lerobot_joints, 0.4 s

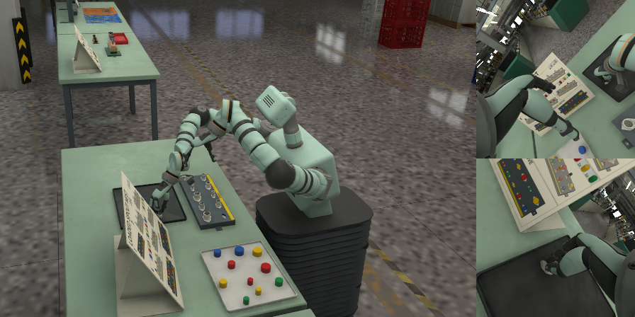R joints 120 45 -99 91 89 -56 76, 638 -17 37, 0 0 -100, 93 37 0, 2, tips 13 32 104, 18 42 105, 3 51 106. L joints 131 66 -64 104 131 -122 109, 523 122 302, 0 0 -100, -100 0 0, 81, tips 13 10 103, 18 -89 104, 3 -90 105. Torso joints 116. Base. Camera 909 1563 1056, -31 -84 -44, -95 32 4
{"right_j1.pos": 120.3, "right_j2.pos": 45.4, "right_j3.pos": -99.4, "right_j4.pos": 90.9, "right_j5.pos": 89.2, "right_j6.pos": -56.3, "right_j7.pos": 76.2, "right_grip.pos": 2, "right_thumb_x.pos": 13.2, "right_thumb_y.pos": 32.0, "right_thumb_z.pos": 104.2, "right_index_x.pos": 17.6, "right_index_y.pos": 41.9, "right_index_z.pos": 104.8, "right_middle_x.pos": 3.4, "right_middle_y.pos": 50.6, "right_middle_z.pos": 105.7, "left_j1.pos": 131.0, "left_j2.pos": 65.7, "left_j3.pos": -64.3, "left_j4.pos": 103.7, "left_j5.pos": 131.4, "left_j6.pos": -121.8, "left_j7.pos": 109.4, "left_grip.pos": 100, "left_thumb_x.pos": 12.7, "left_thumb_y.pos": 10.3, "left_thumb_z.pos": 103.3, "left_index_x.pos": 17.8, "left_index_y.pos": -89.0, "left_index_z.pos": 104.3, "left_middle_x.pos": 3.5, "left_middle_y.pos": -89.5, "left_middle_z.pos": 105.2, "t1.pos": 116.0, "forward.pos": 0.0, "left.pos": 0.0, "turn_left.pos": 0.0}

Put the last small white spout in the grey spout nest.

{"right_j1.pos": 127.7, "right_j2.pos": 48.4, "right_j3.pos": -99.7, "right_j4.pos": 96.9, "right_j5.pos": 95.3, "right_j6.pos": -60.6, "right_j7.pos": 79.7, "right_grip.pos": 0, "right_thumb_x.pos": 12.7, "right_thumb_y.pos": 36.3, "right_thumb_z.pos": 103.3, "right_index_x.pos": 17.3, "right_index_y.pos": 40.8, "right_index_z.pos": 104.1, "right_middle_x.pos": 3.4, "right_middle_y.pos": 46.6, "right_middle_z.pos": 103.7, "left_j1.pos": 131.2, "left_j2.pos": 65.8, "left_j3.pos": -64.3, "left_j4.pos": 103.7, "left_j5.pos": 131.6, "left_j6.pos": -121.9, "left_j7.pos": 109.5, "left_grip.pos": 100, "left_thumb_x.pos": 12.7, "left_thumb_y.pos": 10.3, "left_thumb_z.pos": 103.3, "left_index_x.pos": 17.8, "left_index_y.pos": -89.0, "left_index_z.pos": 104.3, "left_middle_x.pos": 3.5, "left_middle_y.pos": -89.5, "left_middle_z.pos": 105.2, "t1.pos": 115.5, "forward.pos": 0.0, "left.pos": -0.1, "turn_left.pos": 0.0}
